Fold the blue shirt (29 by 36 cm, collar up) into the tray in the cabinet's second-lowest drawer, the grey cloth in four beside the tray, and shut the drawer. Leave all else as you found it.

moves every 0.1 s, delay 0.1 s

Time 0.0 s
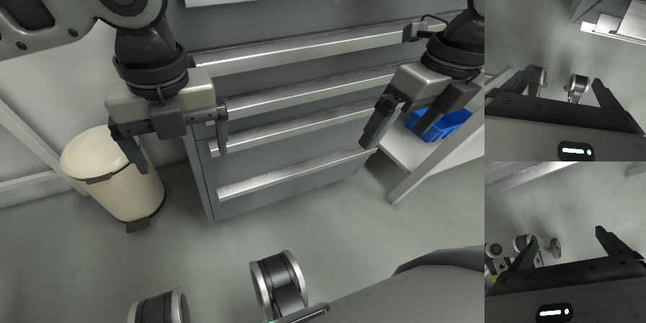C551 R566566318500600500595500530110e621529274 L476563303500600500596500530110e409519282 E482551

hold
E500490
E501465
E501431
E501401
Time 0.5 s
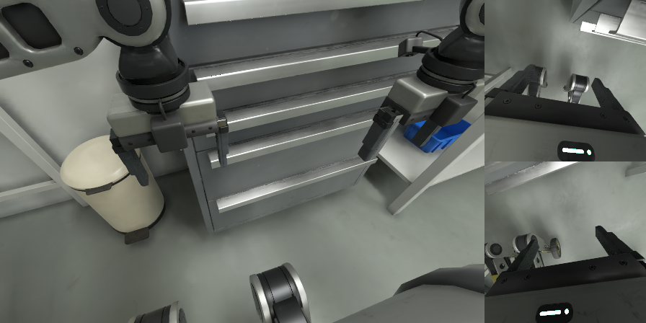C546 R567568316500600500595500530110e621531273 L477564302500600500596500529110e409521281 E483546

E501384
E502385
E502405
E501439
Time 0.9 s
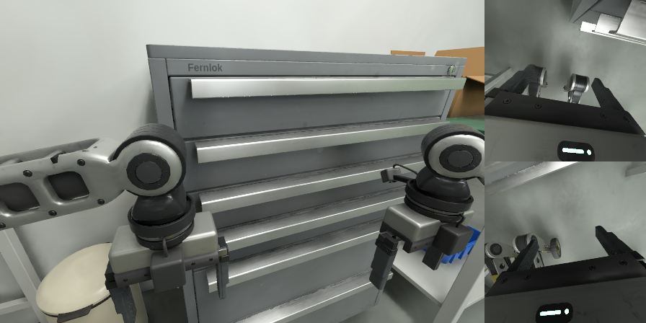C519 R567578313500600500596500530110e621541269 L477575299500600500596500529110e409531278 E483519

hold
hold
hold
hold
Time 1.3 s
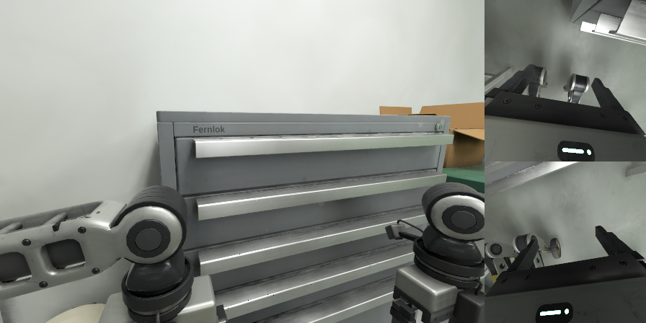C510 R567582313500600500596500529110e621545269 L477579299500600500596500529110e409535278 E483510

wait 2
E499500
E485501
E458504
E424507
E393510
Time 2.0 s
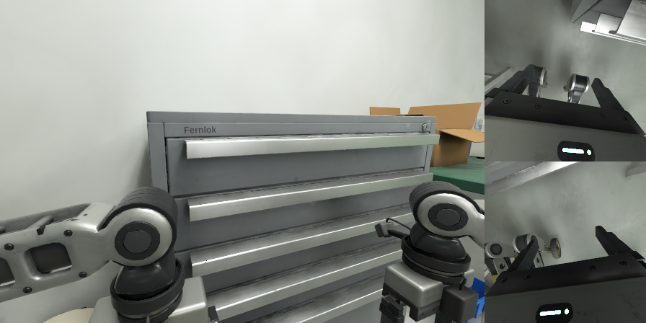C510 R562582317500600500594500535110e619545276 L473579297500600500594500535110e406535272 E480510

E372511
E365512
E372511
E393510
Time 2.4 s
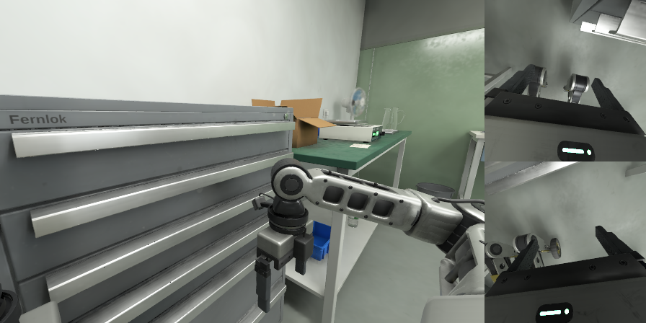C513 R511581336500600500565500576110e580544328 L442578276500600500566500575110e395534222 E451513

E426507
hold
hold
hold
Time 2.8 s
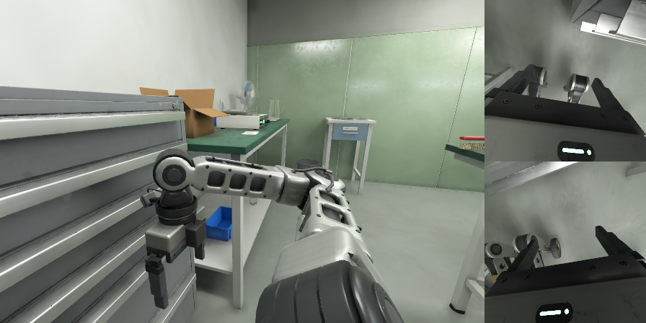C515 R471580333500600500534500594110e538543350 L428577253500600500534500594110e404533186 E430515

hold
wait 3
E505500
E519500
E541500
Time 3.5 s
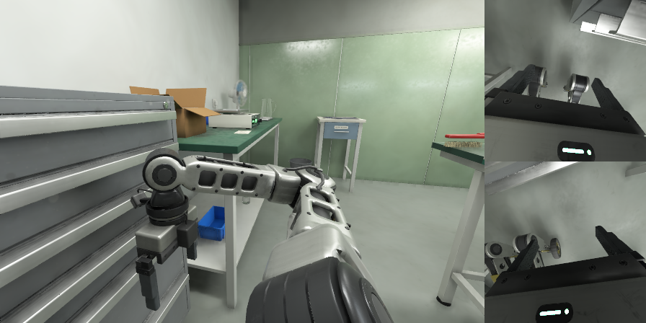C515 R467580332500600500531500595110e535543351 L427577250500600500531500595110e405533183 E428515

E567500
E592500
E616500
E636500
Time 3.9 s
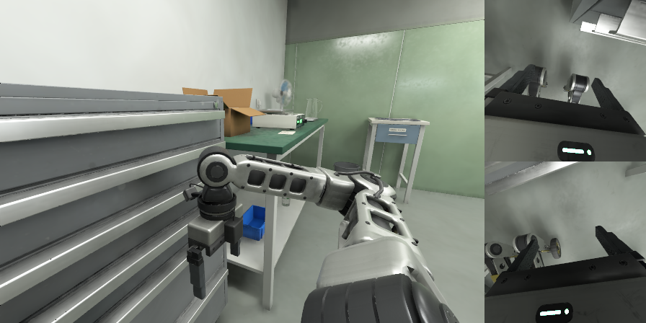C515 R494580336500600500553500585110e564543339 L435577267500600500553500585110e397533207 E442515

E654500
E666500
E675500
E678500
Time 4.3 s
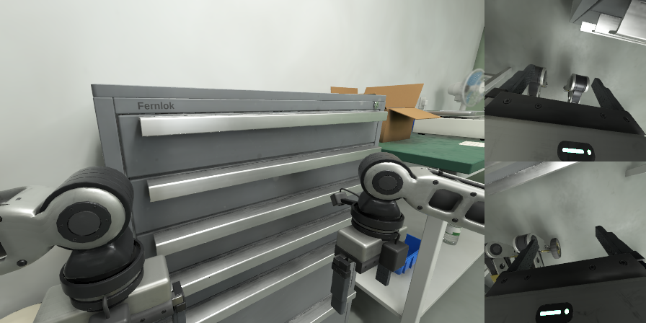C515 R560580318500600500593500537110e618543279 L471577297500600500593500537110e405533270 E478515

E677500
E670500
E659500
E643500
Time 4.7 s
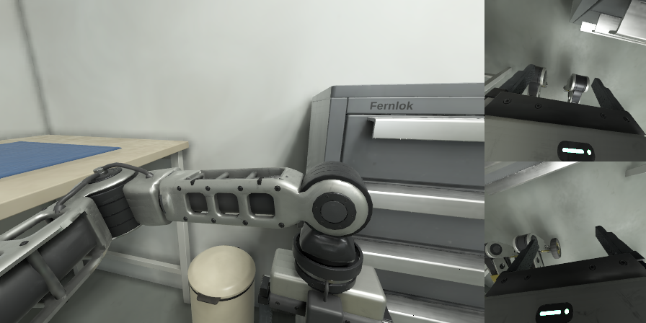C515 R606580249500600500592500462110e620543181 L528577296500600500592500462110e462533323 E522515

E624500
E601500
E576500
E548500
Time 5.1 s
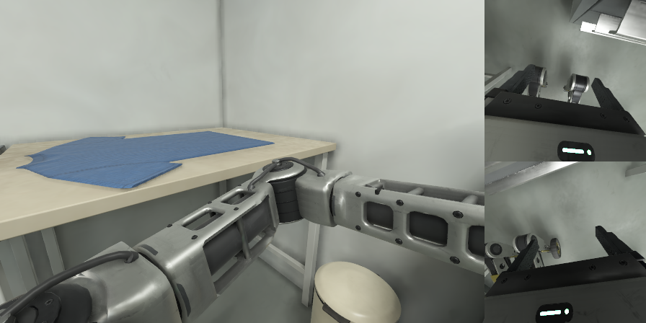C515 R601580187500600500557500418110e576543122 L561577269500600500557500418110e520533327 E555515

hold
hold
hold
hold
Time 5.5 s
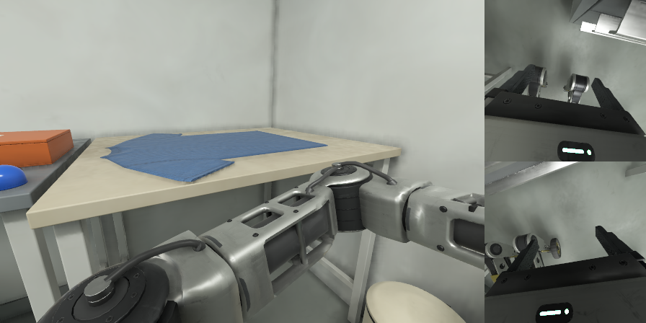C515 R593580171500600500543500410110e558543111 L567577258500600500542500409110e536533322 E565515

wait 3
R500499500 L500499500
R500497500e500497500 L500497500e500497500
R500493500e500493500 L500493500e500493500
R500489500e500489500 L500489500e500489500
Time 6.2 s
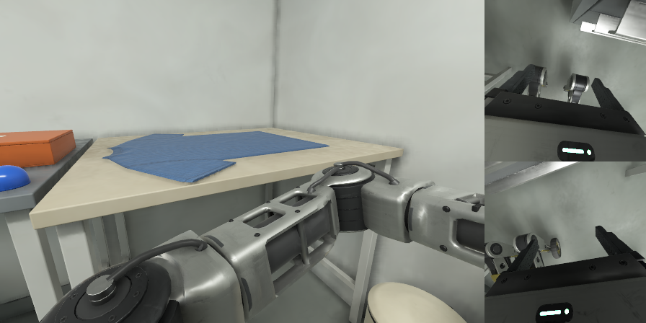C515 R593579171500600500542500409110e558543111 L567576258500600500542500409110e537533322 E565515

R500487500e500486500 L500486500e500486500
R500484500e500483500 L500484500e500483500
R500480500e500481500 L500481500e500481500
R500477500e501479500 L500478500e500479500
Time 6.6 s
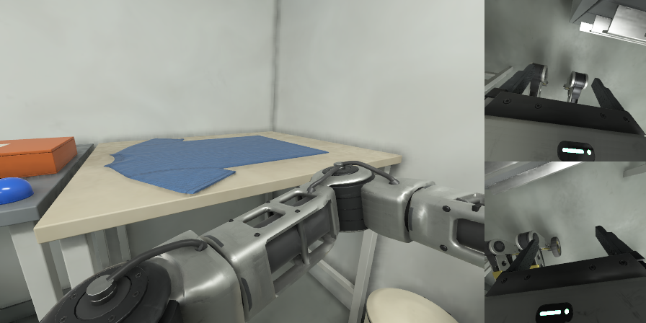C515 R593579171500600500542500409110e558544111 L567576258500600500542500409110e537534322 E565515

R500475500e501478500 L500474500e500477499
R500477500e501479500 L500476500e500478499
R500481500e500481500 L500481500e500481500
R500481500e500481500 L500481500e500481500
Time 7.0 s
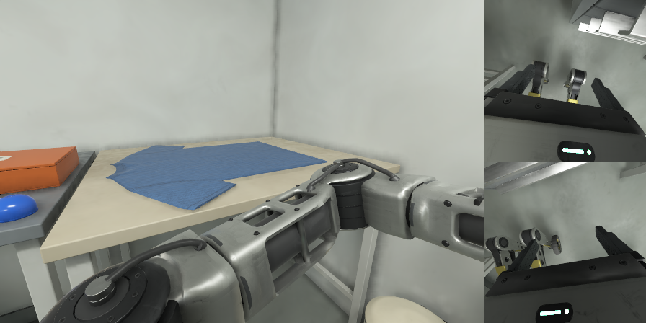C515 R593578171500600500542500409110e558543111 L567575258500600500542500409110e537533322 E565515

R500481500e500481500 L500482500e500481500
R500481500e500481500 L500481500e500481500
R500482500e500481500 L500482500e500482500
R500481500e500481500 L500480500e500481500
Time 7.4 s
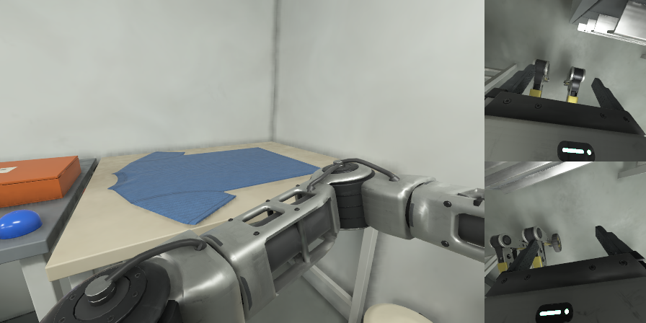C515 R593578171500600500542500409110e558543111 L567575258500600500542500409110e537533322 E565515

R500481500e500481500 L500481500e500481500
R500481500e500481500 L500481500e500481500
R500481500e500481500 L500482500e500481500
R500481500e500481500 L500481500e500481500
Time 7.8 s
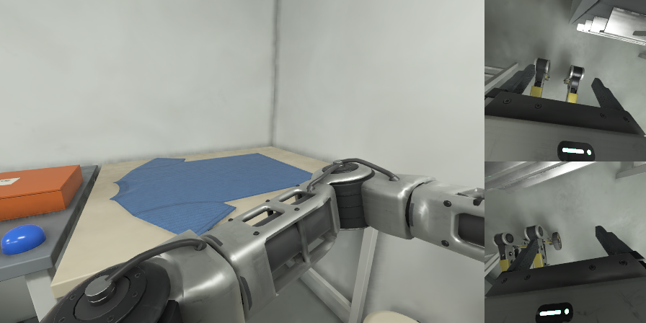C515 R593578171500600500542500409110e558543111 L567575258500600500542500409110e537533322 E565515

R500481500e500481500 L500481500e500481500
R500481500e500481500 L500481500e500481500
R500481500e500481500 L501481500e500481500
R500482500e500481500 L500482500e500482500
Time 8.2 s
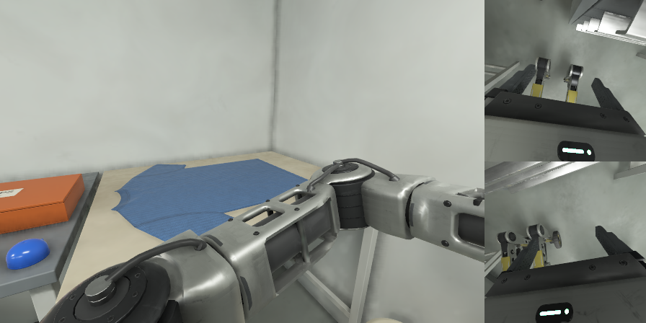C515 R593578171500600500542500409110e558543111 L567575258500600500542500409110e537533322 E565515

R500482500e500481500 L500482500e500481500
R500482500e500481500 L500481500e500481500
R500481500e500481500 L500480500e500481500
R500481500e500481500 L500481500e500481500
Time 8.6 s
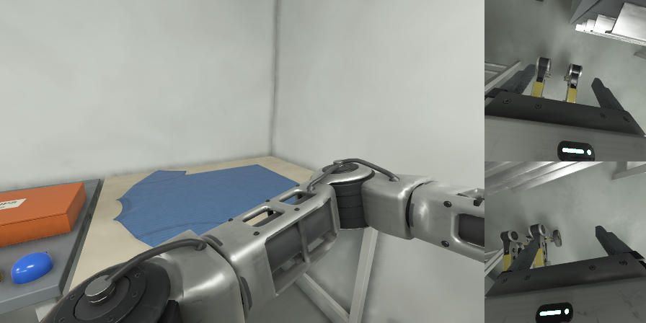C515 R593578171500600500542500409110e558543111 L567575258500600500542500409110e537533322 E565515

R500481500e500481500 L500481500e500481500
R500481500e500481500 L500481500e500481500
R500481500e500481500 L500481500e500481500
R500481500e500481500 L500481500e500481500
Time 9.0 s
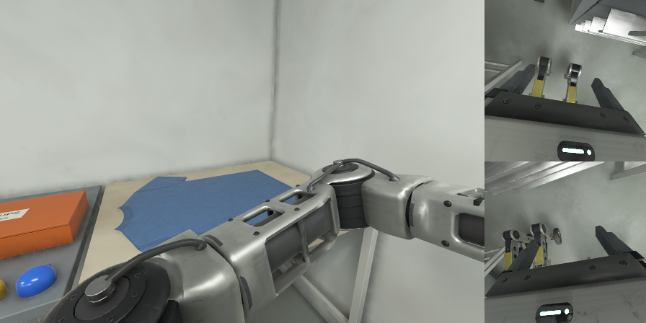C515 R593578171500600500542500409110e558543111 L567575258500600500542500409110e537533322 E565515

R500481500e500481500 L500482500e500481500
R500482500e500481500 L500482500e500481500
R500481500e500481500 L500481500e500481500
R500481500e500481500 L500481500e500481500
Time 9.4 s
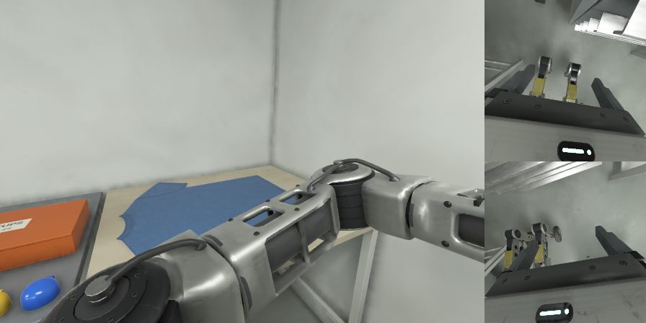C515 R593578171500600500542500409110e558543111 L567575258500600500542500409110e537533322 E565515

R500481500e500481500 L500481500e500481500
R500481500e500481500 L500481500e500481500
R500481500e500481500 L500481500e500481500
R500482500e500481500 L500482500e500481500
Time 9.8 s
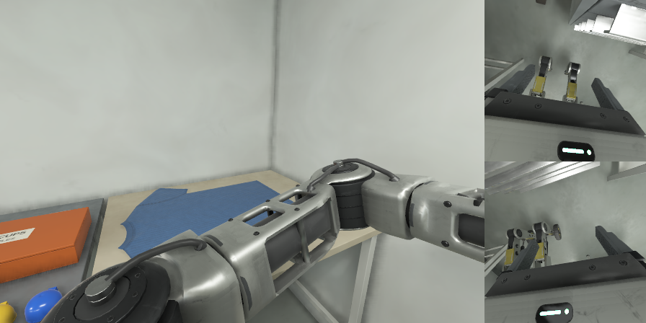C515 R593578171500600500542500409110e558543111 L567575258500600500542500409110e537533322 E565515

R500482500e500481500 L500481500e500481500
R500482500e500481500 L500481500e500481500
R500481500e500481500 L500481500e500481500
R500480500e500481500 L500481500e500481500
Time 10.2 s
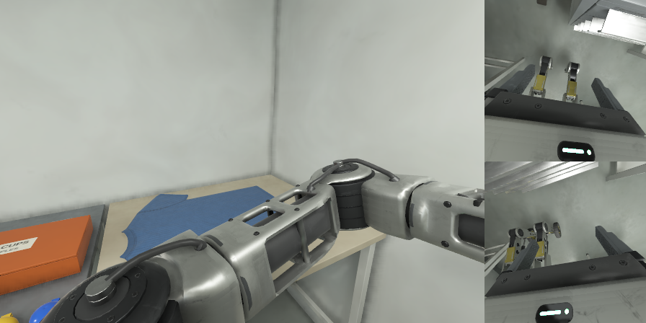C515 R593578171500600500542500409110e558543111 L567575258500600500542500409110e537533322 E565515

R500481500e500481500 L500481500e500481500
R500482500e500482500 L500483500e500482500
R500486500e499483500 L500486500e500484500
R500489500e499486499 L500489500e500487501
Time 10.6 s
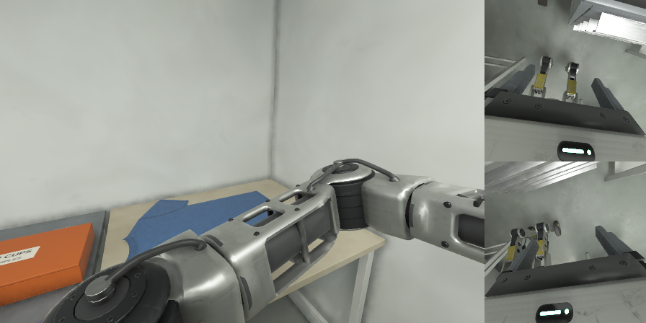C515 R593578171500600500542500409110e558543111 L567575258500600500542500409110e537533322 E565515

R500492500e499490500 L500492500e500491500
R500496500 L500496500e500497501
Le500498500
hold
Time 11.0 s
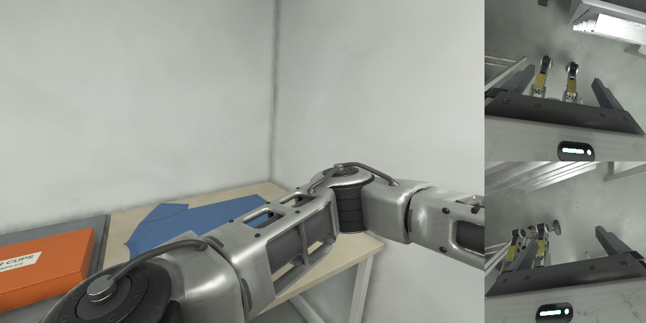C515 R593580171500600500542500409110e558543110 L567577258500600500542500409110e537533322 E565515

hold
hold
E500502
E503517
E508542
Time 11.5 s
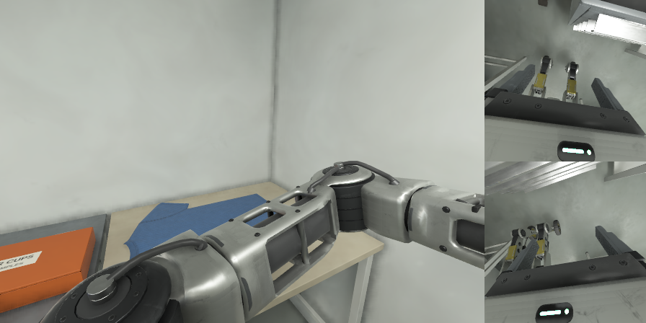C515 R593580171500600500542500409110e557543110 L567577258500600500542500409110e537533322 E565515

E511562
E511564
E508545
hold
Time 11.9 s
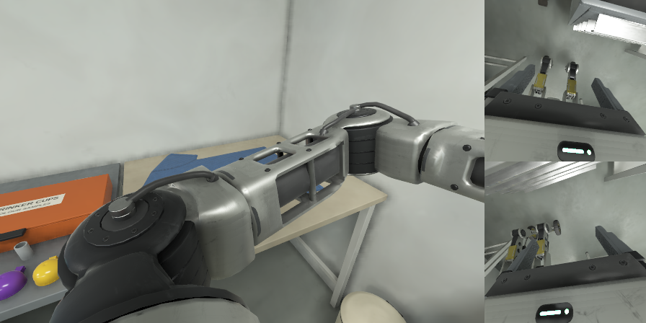C529 R591574167500600500538500408110e552537109 L568571255500600500538500408110e541527321 E567529

hold
hold
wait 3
E498500
E487499
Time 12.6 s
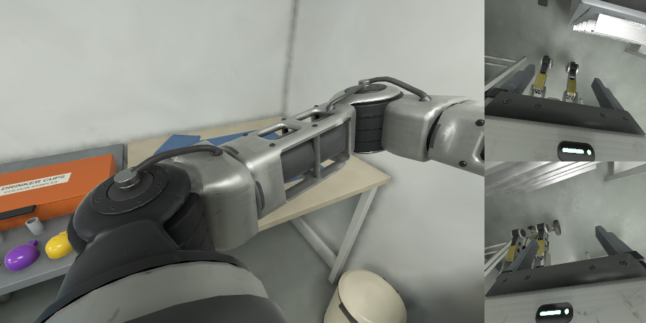C532 R590573167500600500537500407110e551536108 L569570255500600500537500407110e542526321 E568532

E464497
E434493
E403490
E376487
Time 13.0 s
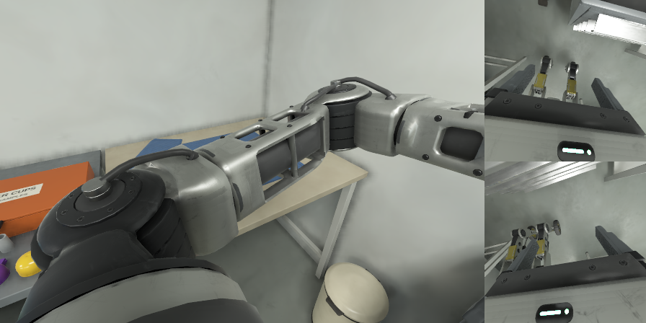C531 R597573179500600500549500413110e566536116 L565570264500600500548500412110e530526326 E561531

E356484
E343483
E337482
E340483
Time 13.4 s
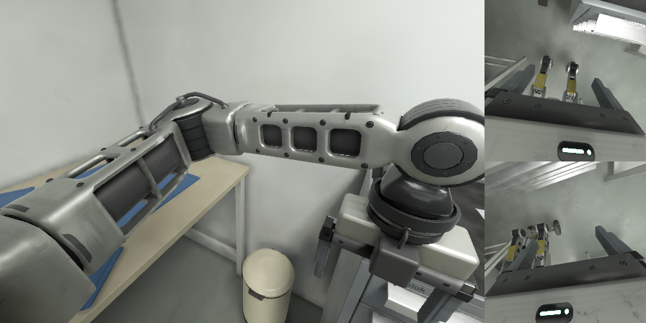C528 R608575240500600500589500454110e616538171 L534572294500600500588500453110e471528326 E527528

E352484
E371486
E397489
E427492
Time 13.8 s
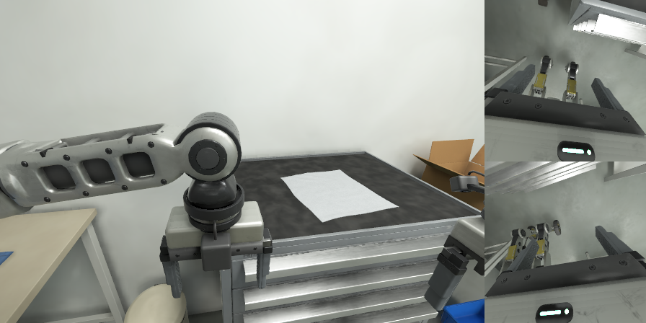C524 R576576304500600500598500518110e626539254 L486573301500600500598500518110e416529288 E490524

hold
hold
hold
hold
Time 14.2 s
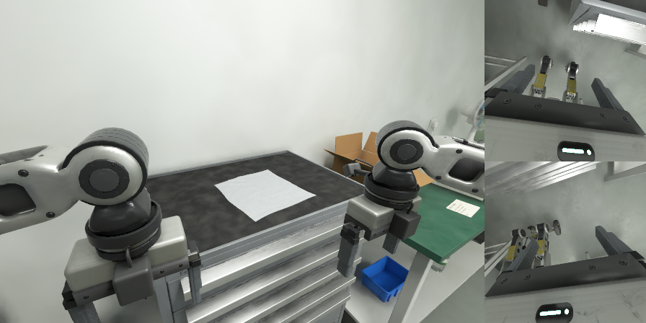C522 R555577321500600500591500542110e615540285 L468574296500600500591500541110e403530266 E475522

hold
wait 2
E496500
E478498
E448496
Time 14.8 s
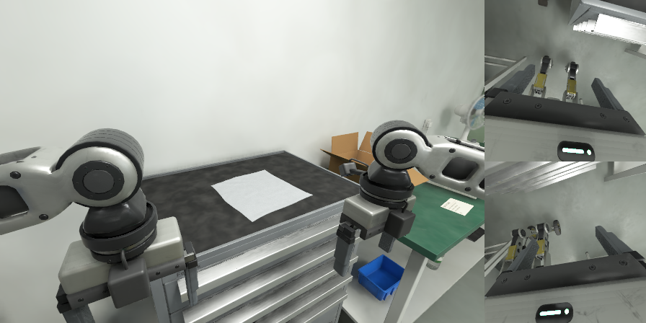C522 R553577322500600500590500543110e614540287 L467574295500600500590500543110e402530264 E475522

E414494
E386492
E368490
E365490
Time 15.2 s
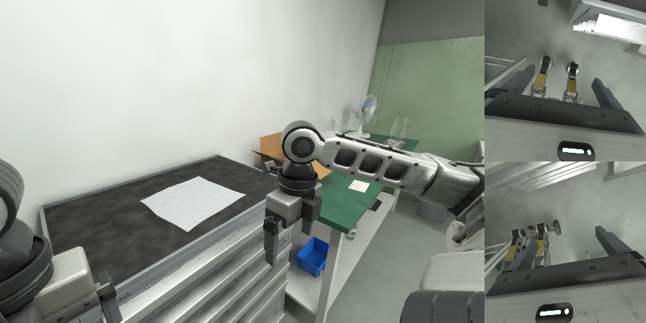C521 R515578335500600500569500573110e584540324 L444574279500600500569500573110e395531227 E453520

E377491
E402493
E437495
hold
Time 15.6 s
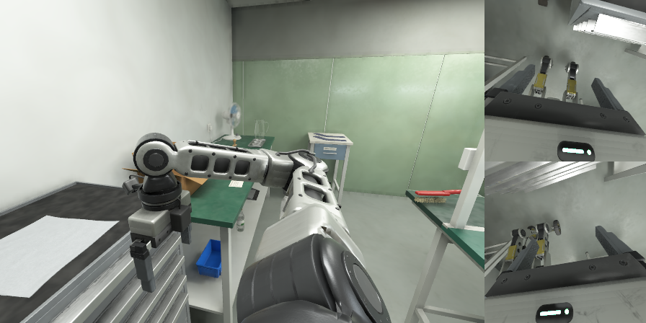C519 R464578331500600500528500596110e531541353 L426575248500600500528500596110e406531180 E426518

hold
hold
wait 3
E501501
E511507
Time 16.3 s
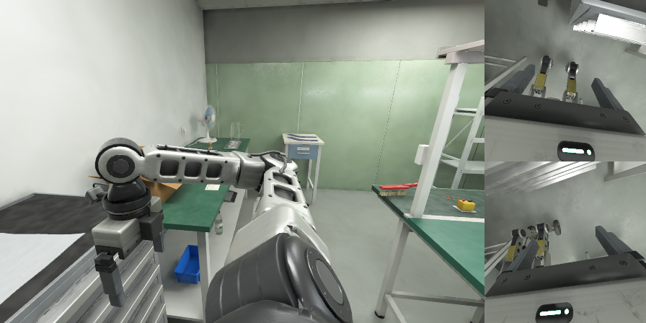C518 R453579327500600500517500599110e516542355 L424576240500600500518500598110e412532170 E420518

E534522
E564541
E596561
E623578
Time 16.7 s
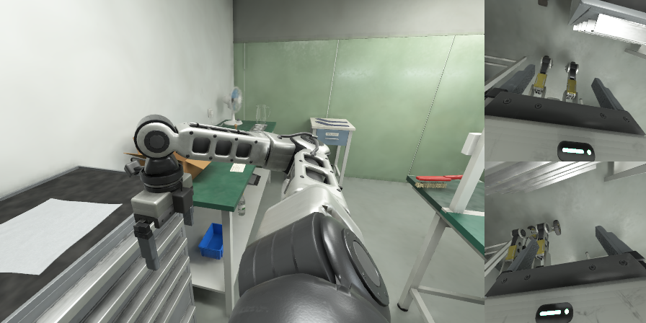C522 R465577331500600500529500596110e532540353 L426574249500600500529500596110e406530181 E427522

E643591
E654598
E655598
E646592
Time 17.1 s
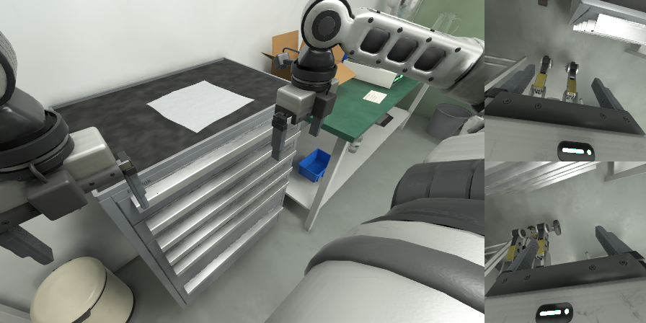C546 R537568333500600500582500558110e602530309 L455564292500600500582500557110e397521251 E465546

E627580
E600563
E567542
hold
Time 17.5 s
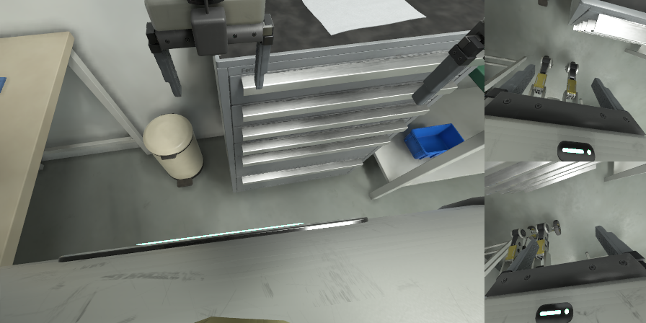C566 R584562304500600500600500508110e628525250 L493559311500600500600500507110e422515305 E495566

hold
hold
hold
hold
hold
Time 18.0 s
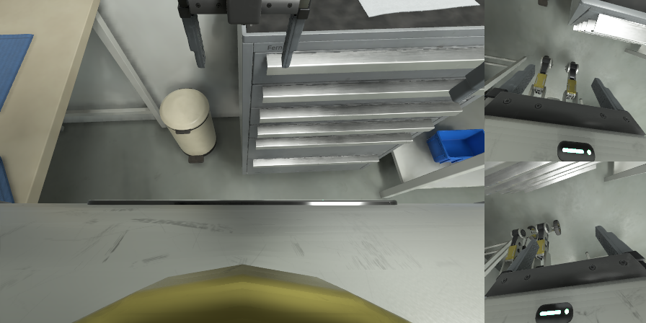C569 R589561298500600500600500499110e629524240 L500558312500600500600500499110e428514312 E500569

hold
R499499500500498500500 L498500500500502500500
R498498499500495500495 L495499499500505500495
R498498499500492500500 L493499498500507500500
R497498499500491500496 L492499497500509500497
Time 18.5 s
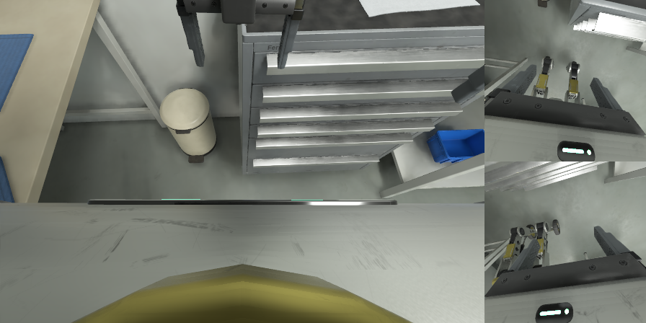C569 R589560298500600500600500504105e629524240 L498558312500600500600500494105e427514312 E500569

R496497499500489500500 L491498498500511500500
R496497499500488500496 L489498497500513500495
R495497498500487500500 L488498497500514500500
R495496498500485500496 L487498497500515500496
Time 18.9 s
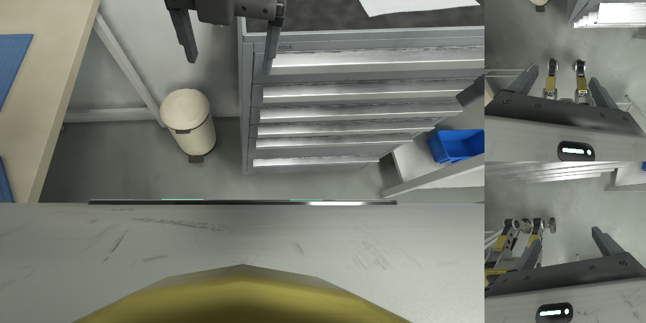C569 R587559297500600500598500521097e628523241 L494557310500600500597500477097e424515311 E500569

R495496498500485500500 L486498497500515500500
R495496499500485500495 L486498496500515500496
R495496499500485500500 L487498497500515500500e486494494
R495496498500485500496 L487498497500515500495e486490493
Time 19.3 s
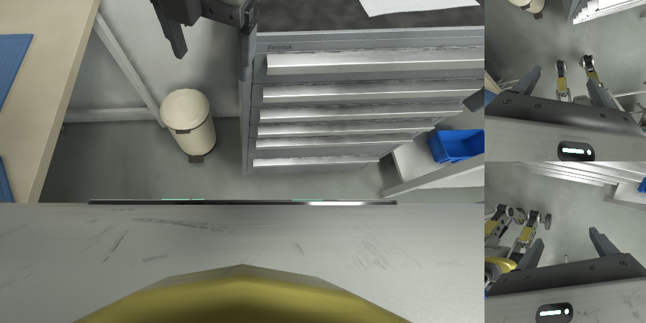C569 R585557297500600500590500543088e628522242 L488556309500600500589500455089e418516309 E500569

R495496498500485500500 L487498496500515500500e486493493
R495496498500485500496 L487498496500515500496
R495496498500485500500 L486498497500514501500
R495496498500485500495 L486498497500514501496
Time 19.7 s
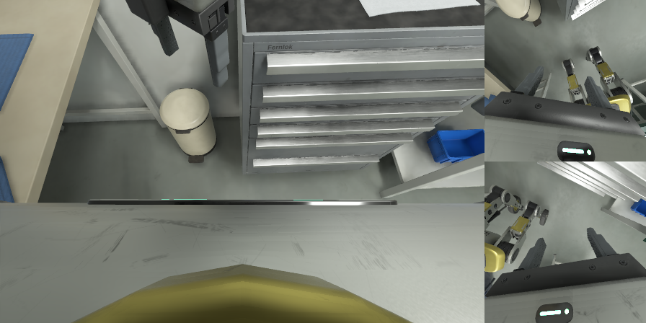C569 R583556296500600500578500563080e628520243 L482555307500600500577500436080e412513306 E500569

R495496499500486500500 L487498496500515500500
R494496499500486500496 L487498496500515500495
R494496498500485500500 L486498497500515500500
R495496498500485500496 L486498497500515500496
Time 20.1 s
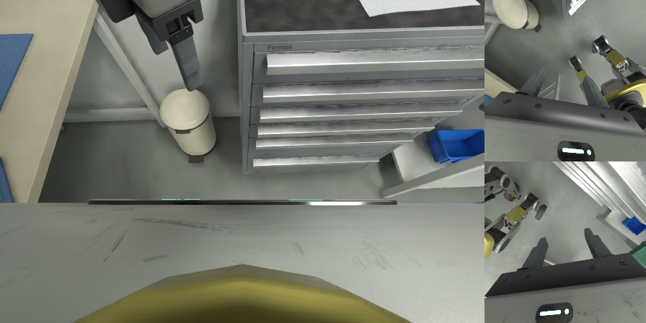C569 R581554295500600500562500578071e628518244 L476554306500600501561500421071e406514304 E500569

R495497498500485500500 L487498496500515500500
R495497498500485500495 L487498496499515500495
R495496498500485500500 L487498497500515500500e487495490
R495496499500485500496 L487498497500515500496e486490488
